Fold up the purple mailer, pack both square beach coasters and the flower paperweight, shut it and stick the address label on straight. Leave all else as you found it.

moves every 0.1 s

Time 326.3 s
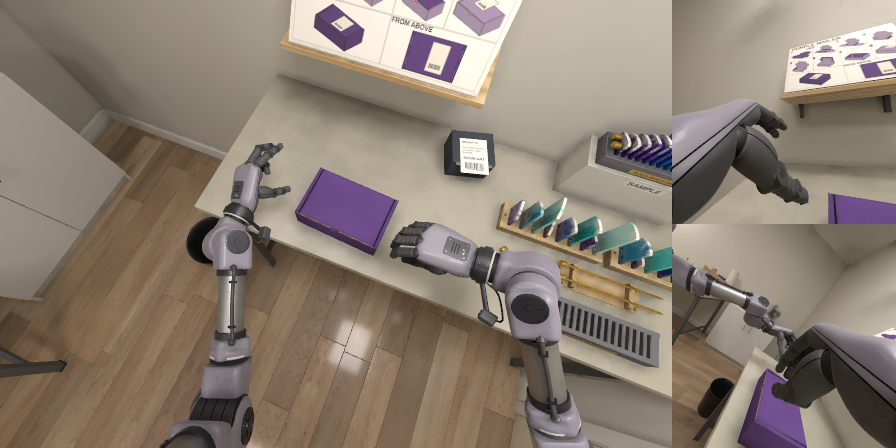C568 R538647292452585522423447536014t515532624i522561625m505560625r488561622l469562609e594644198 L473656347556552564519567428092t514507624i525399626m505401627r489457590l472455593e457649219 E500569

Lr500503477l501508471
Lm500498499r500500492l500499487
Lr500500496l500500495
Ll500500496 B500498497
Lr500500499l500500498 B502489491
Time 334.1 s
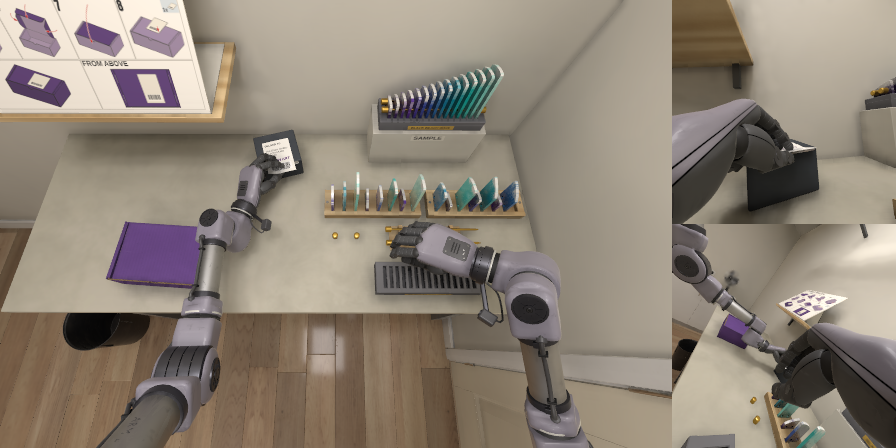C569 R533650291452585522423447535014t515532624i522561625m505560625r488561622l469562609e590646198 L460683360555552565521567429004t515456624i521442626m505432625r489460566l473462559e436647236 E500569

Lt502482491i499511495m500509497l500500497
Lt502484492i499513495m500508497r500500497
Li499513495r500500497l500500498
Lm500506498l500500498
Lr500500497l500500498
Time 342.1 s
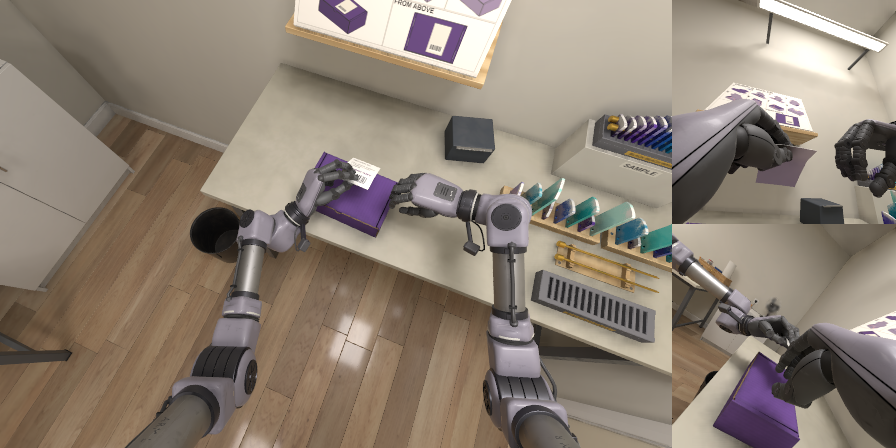C569 R537662326453586521423448537014t515532624i522561625m505560625r488561622l469562609e575647231 L510657339594511532508584447000t515454624i521445625m505438624r488457555l472460551e452646238 E500569

R505515547
R505514544
R504511531500501499500
R503508520
R501504509
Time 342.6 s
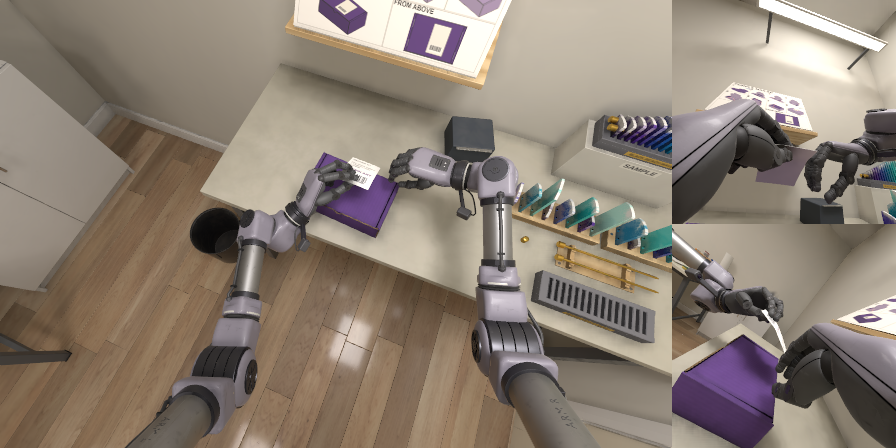C569 R539668345454586521422450537014t515532624i522561625m505560625r488561622l469562609e571640249 L510656339594512531507584447000t515454624i521445625m505438624r488457555l472460551e452646238 E500569

hold
hold
hold
hold
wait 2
L501500501
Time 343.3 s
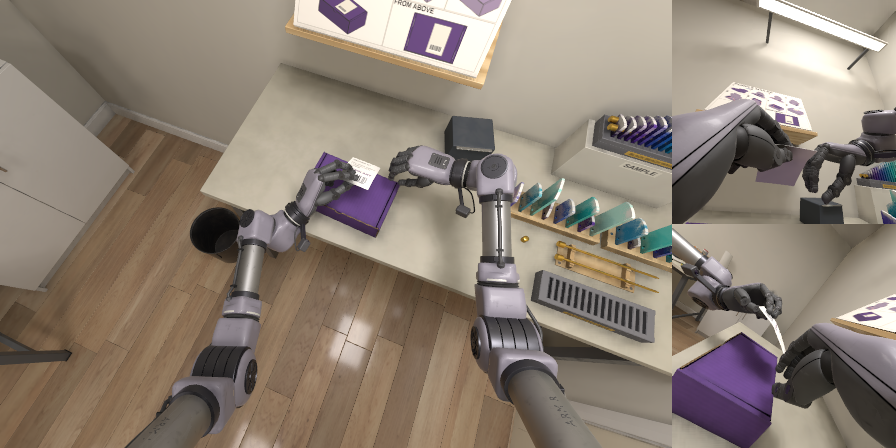C569 R539668346455587522422450538014t515532624i522561625m505560625r488561622l469562609e571639250 L510657339594512531507584447000t515454624i521445625m505438624r488457555l472460551e452646238 E500569

hold
hold
hold
R499502500 L501506502497501501500
R497504501 L501514504493501502500
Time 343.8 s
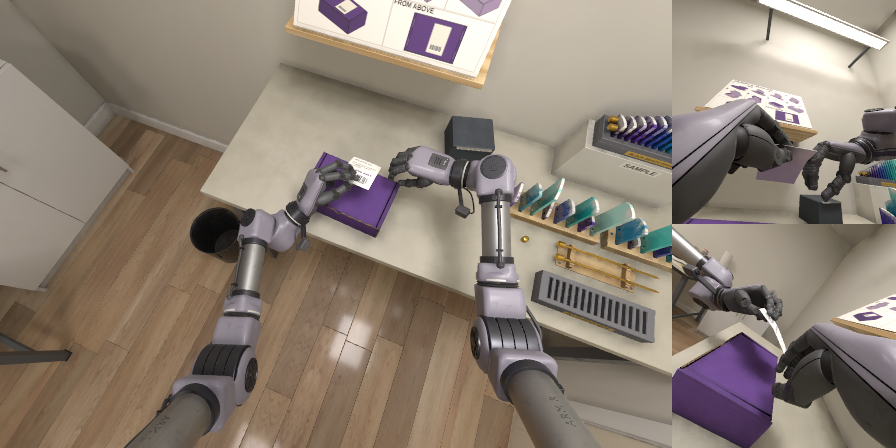C569 R539669346455587522422450538014t515532624i522561625m505560625r488561622l469562609e571639250 L510658339594513530506583444000t515454624i521445625m505438624r488457555l472460551e452646239 E500569

R494507502 L501521507490502503500
R492509503 L501526508488502504500
R493509503 L501523507491502504500m500501500
R495506502 L501518503t504488496i499512495
L499514499499500501500t503489496
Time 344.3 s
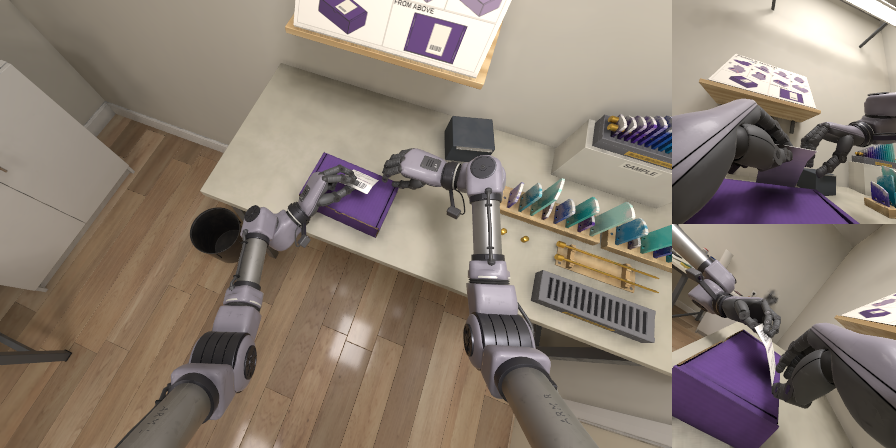C569 R536673347455587521422450538014t515532624i522561625m505560625r488561622l469562609e568639251 L511669342594522525501575434000t515454624i521445625m505437624r488457555l472460551e452644244 E500569

L498514496
R500500500 L498514496
L498514496
L498511497
L498508497
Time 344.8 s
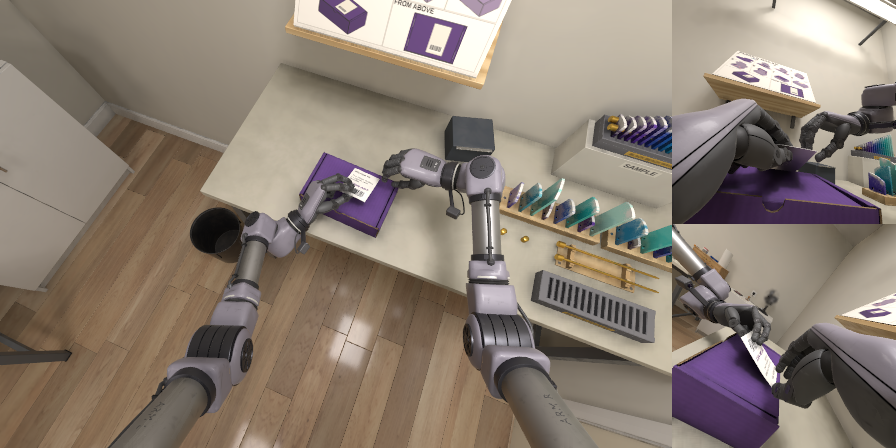C569 R536673347455587522422450538014t515532624i522561625m505560625r488561622l469562609e568639251 L510676340594522525501575433000t515454624i521445625m505437624r488457555l472460551e450643247 E500569

L499504499
hold
hold
hold
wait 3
R501500500
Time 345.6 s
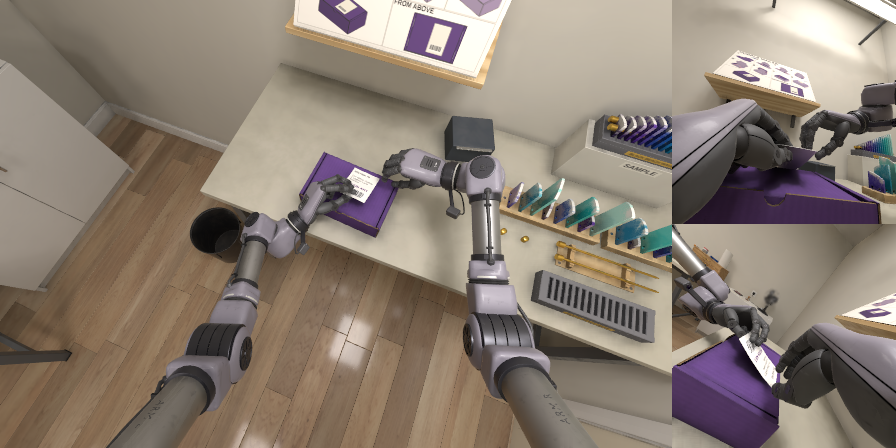C569 R536673347455587522422450538014t515532624i522561625m505560625r488561622l469562609e568639251 L510677340594522525500575433000t515454624i521445625m505437624r488457555l472460551e450642248 E500569

hold
hold
hold
R494500503 L501500499500499500500
R487500506 L502500498500498500500
R478501510 L502500498500497500500
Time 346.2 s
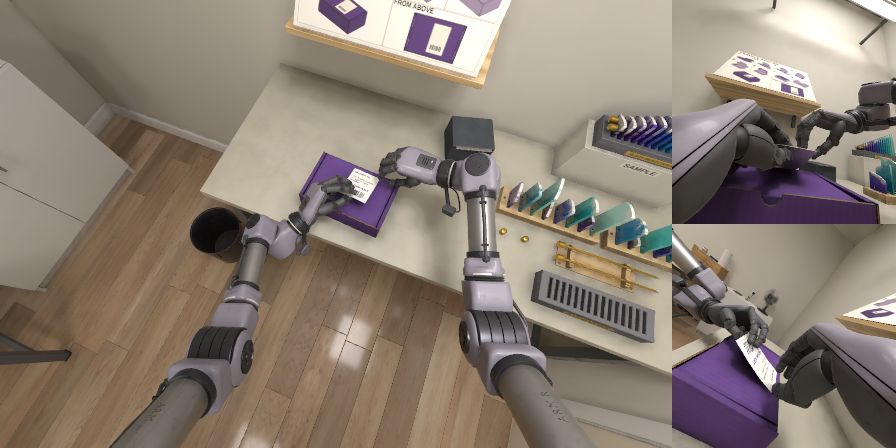C569 R532673349455587522422450538014t515532624i522561625m505560625r488561622l469562609e566639252 L510677339594522527502575433000t515454624i521445625m505437624r488457555l472460551e450643246 E500569

R473502512 L502500499500497500500
R470502513
R471503513 L501500500
R474507510
R480511506
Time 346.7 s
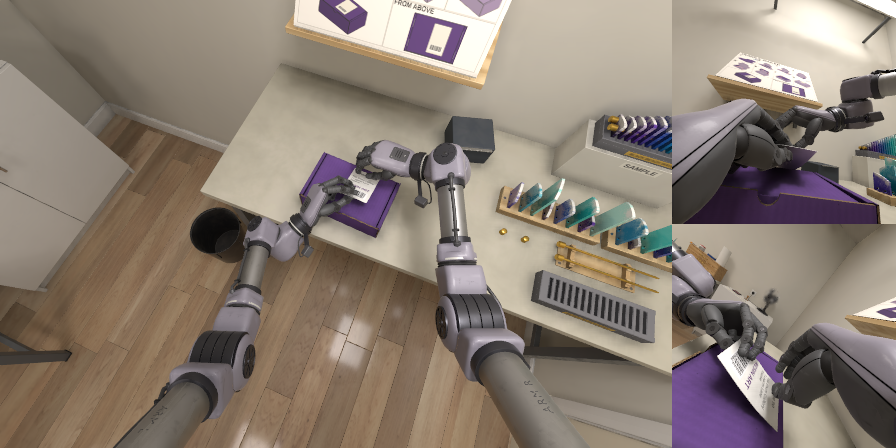C569 R518675355455587521422450538014t515532624i522561625m505560625r488561622l469562609e556635259 L511677339593522529503575434000t515454624i521445625m505437624r488457555l472460551e451644244 E500569

R488513503
R495513501
R500513500
R501512500
R500511500
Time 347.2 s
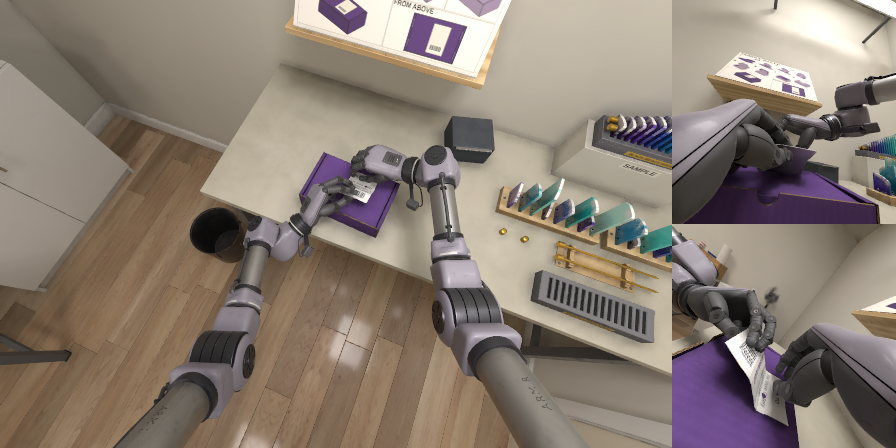C569 R516681356455587522422450537008t516537623i522561625m505560625r488561622l469562609e554633261 L511677339593522529503575434000t514454624i521445625m505437624r488457555l472460551e451644244 E500569

R499511499
Rt499493502
Rt499489503
Rt498487504
Rt498485504
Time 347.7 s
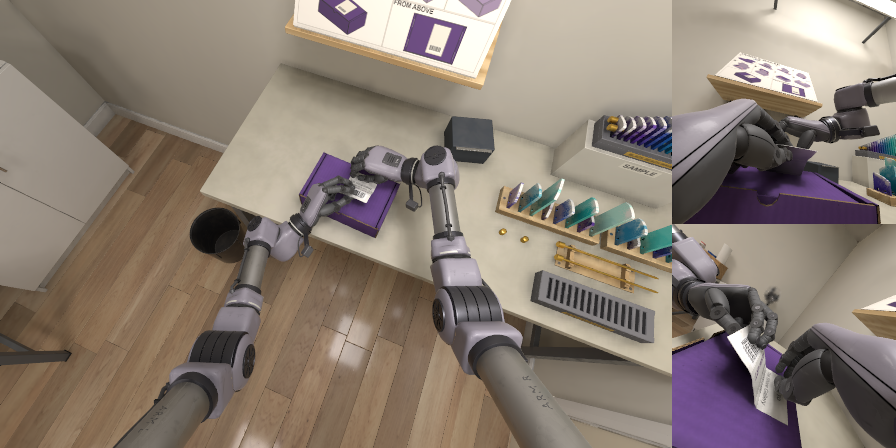C569 R516682356455586522422450537004t516541622i522561625m505560625r488561622l469562609e554633261 L511677339593522529503575434000t515454624i521445625m505437624r488457555l472460551e451644244 E500569

Rt498483505
Rt497481505
Rt497480505 L499501499
Rt497479504 L499501498
Rt496478504
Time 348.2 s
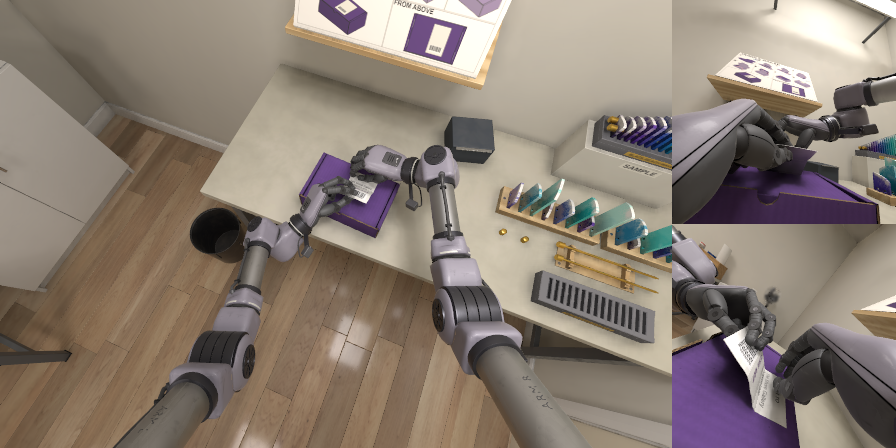C569 R516681357455586522422449537006t517539623i522561625m505560625r488561622l469562609e554633261 L511677339593522529503575434000t515454624i521445625m505437624r488457555l472460551e451644244 E500569

Rt496477504
Rt496475504
Rt495474504
Rt495473503
R501510496t495473503
Rt495472503
Rt494471503
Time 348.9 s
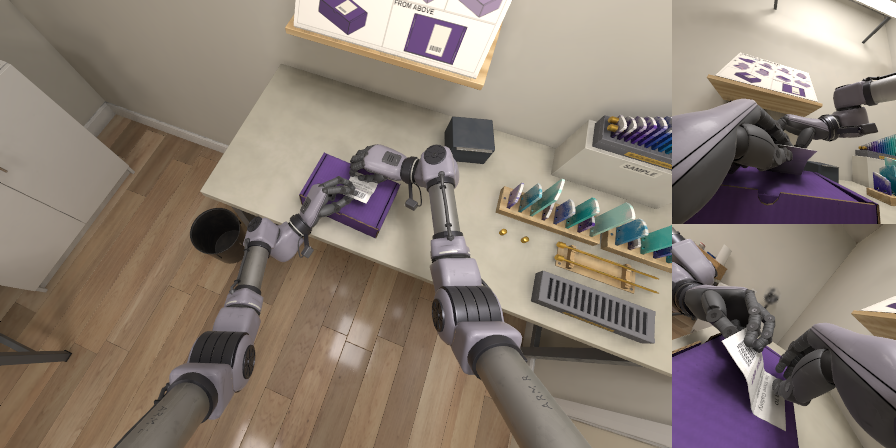C569 R516681357454586522422449537009t516537623i522561625m505560625r488561622l469562609e554633261 L511677339593522529503575434000t515454624i521445625m505437624r488457555l472460551e451644244 E500569

hold
Rt494471502
Rt494470502
hold
Rt494470503
Rt494470503 Lt502495498i500506498m500501500
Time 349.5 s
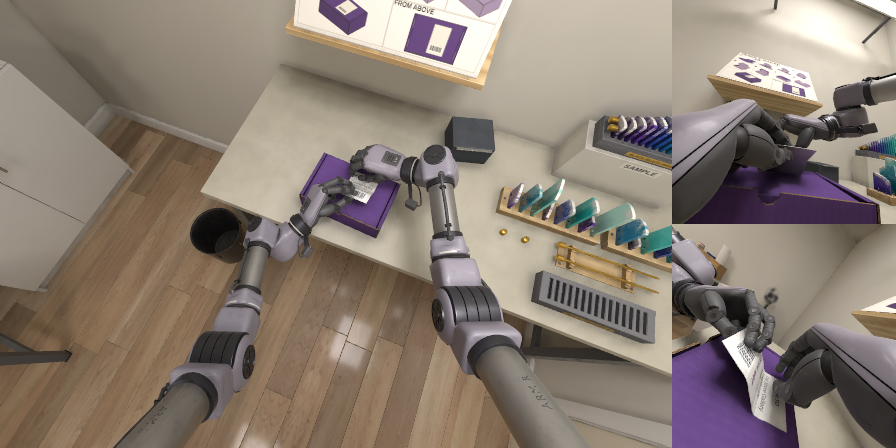C569 R516681357454586522422449537010t516536623i522561625m505560625r488561622l469562609e554633261 L511677339593522529503575434000t515454624i521445625m505437624r488457555l472460551e451644244 E500569

Lt501500500i500501500m500501500
Rt494470503 Lt500501500i500499500m500499500
Rt494470503
Lt500501500i500499500m500498500
R503511496 Lt500501500i500499500m500498500
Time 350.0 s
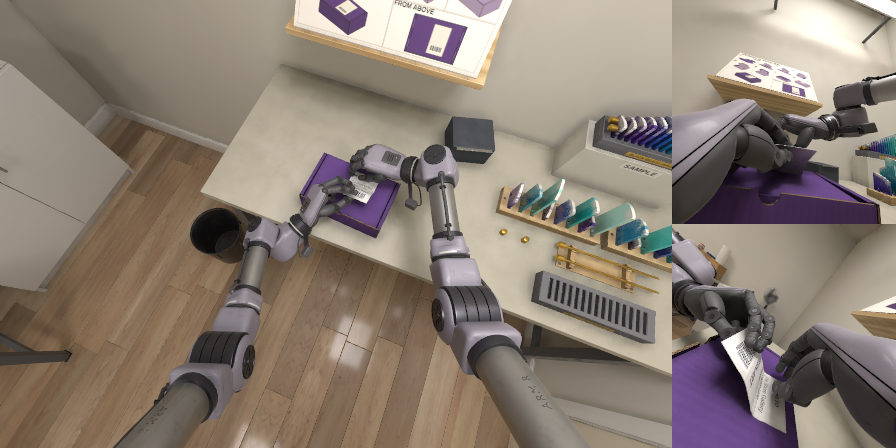C569 R515680357454586522422449537010t516535624i522561625m505560625r488561622l469562609e554633261 L510677339593522529503575434001t514455624i521443625m505436624r488457555l472460551e451644244 E500569

Rt494469502 Lt500506500i500495500m500495500r500500501
R503511495 Lt501516500i501492500m500491501r500502505l500501504
Lt501522499i501491500m500490501r500502507l501503505
R503510495 Lt502521499m500494501r500502508l501502506
Rt494470502 Lt503516499m500498500l500501505
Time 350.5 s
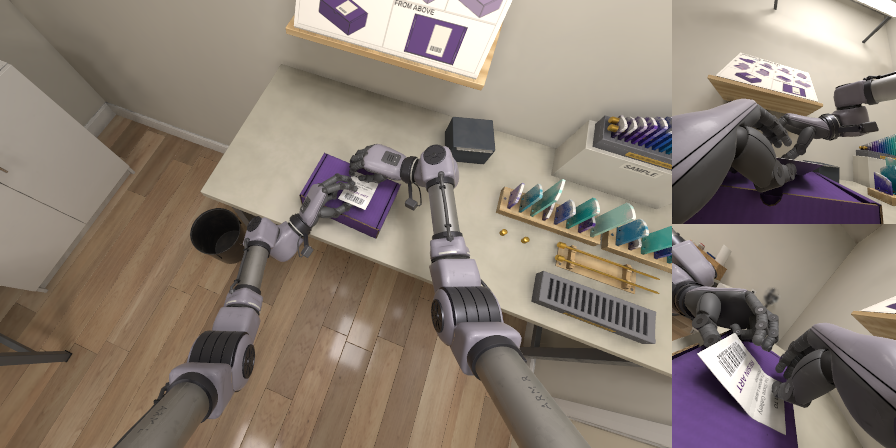C569 R515680357454586522422449537012t516534624i522561625m505560625r488561622l469562609e554633261 L510677340593522529503575434031t512476623i522434625m505426625r489460563l473462556e451644244 E500569

Lm500501500r500500504
Lt505505500m500502500r500500502l500500502
L500501496499500500500t505502501m500503500
Rt493471501 Lt505500501m500503500
Rt493472501 Lt505498502m500503500
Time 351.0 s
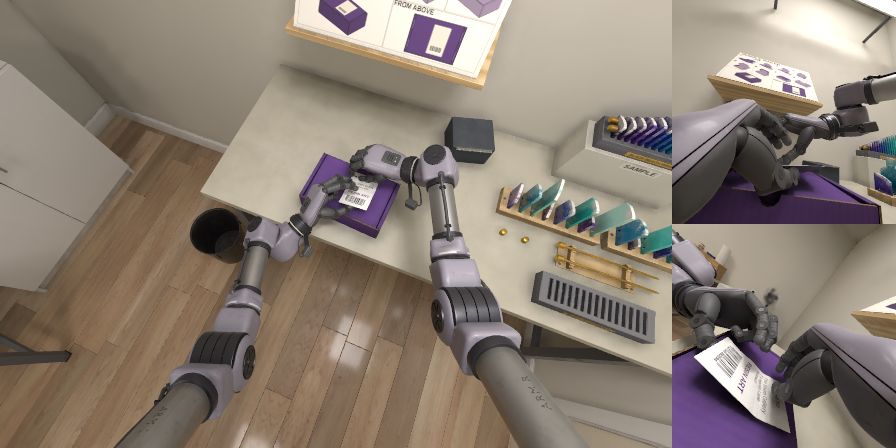C569 R515680357454586522422449537013t516533624i522561625m505560625r488561622l469562609e553633261 L511677339593522529503575434034t515480623i522433625m505429625r489460566l473462559e451644244 E500569

R503511496 Lt504497502m500503500
Rt493473502 Lt503496501m500503500
Lt502496501m500503500
Lt500496500
Rt493474502 Lt498497500
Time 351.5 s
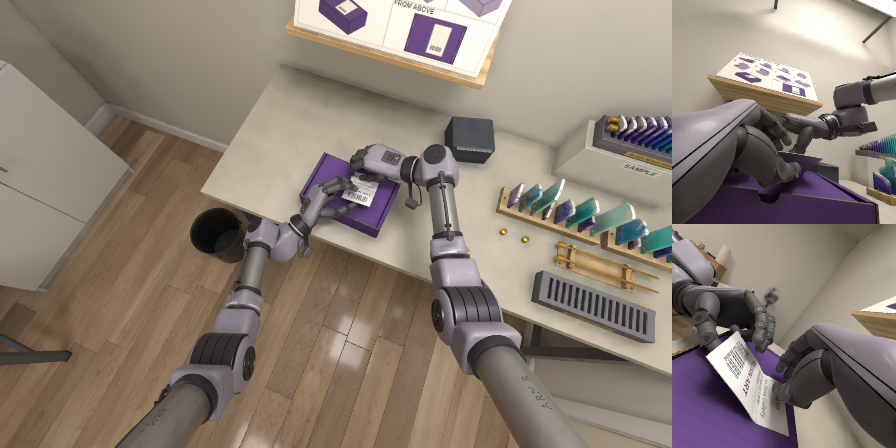C569 R516680357454586522422449537013t515533624i522561625m505560625r488561622l469562609e553633261 L510677339593522529503574433026t517474625i522433625m505433625r489460566l473462559e451644244 E500569

Rt494474502
R503510496 Lt498499500
hold
Rt494475502
hold
hold
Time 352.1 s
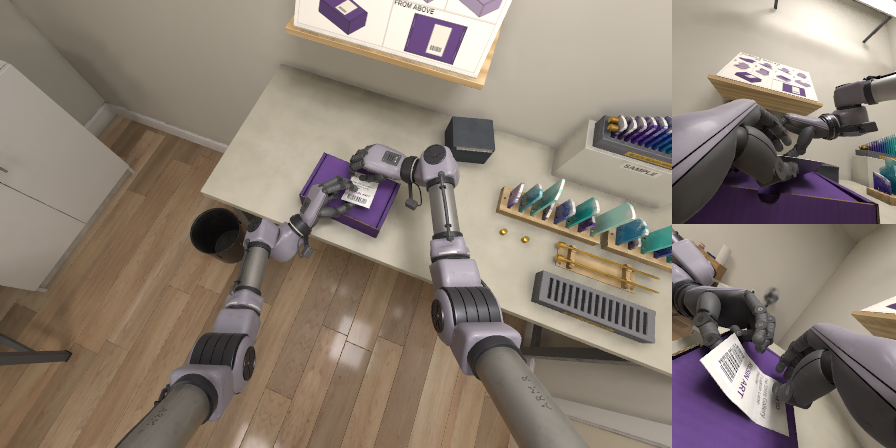C569 R516680357454586522422449537012t515533623i522561625m505560625r488561622l469562609e553633261 L510677339593522529503574433025t515473625i522433625m505433625r489460566l473462559e451644243 E500569

Rt495475503
Rt495476503
L500501498
L499501496
L497500493
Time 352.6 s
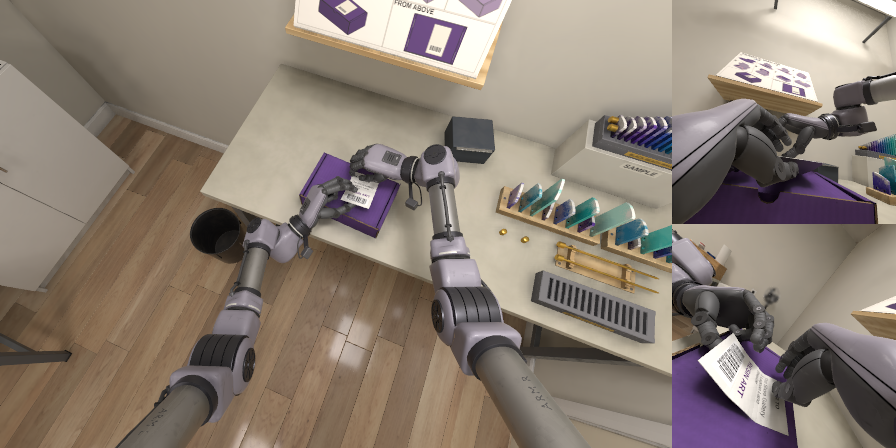C569 R516680357454586522422449537012t515534624i522561625m505560625r488561622l469562609e554633261 L510677338593522529503574433025t515473625i522433625m505433625r489460566l473462559e451645243 E500569

L497500492
L496500491
L495500489
L494500486
L492499484
